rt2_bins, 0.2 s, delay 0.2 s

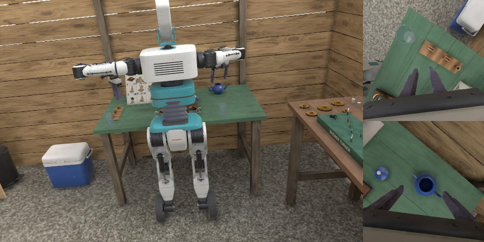R 612 -355 875, 21 14 -97, 52 -85 0, 127. L 310 429 896, 1 -1 -100, 77 63 0, 35. Base. Camera -1606 -115 1619, 89 4 -45, 0 -100 -10

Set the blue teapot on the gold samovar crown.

0 128 127 128 128 128 128 2 128 128 128 128 128 128 186 128 128 128
